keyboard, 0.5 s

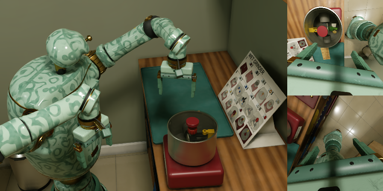R -195 763 800, 1 100 0, -60 0 -80, 110. L 82 728 1068, -1 100 0, -97 -1 23, 110. Base. Camera 1091, -3 57 82, 100 6 0

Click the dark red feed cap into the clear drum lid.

esc
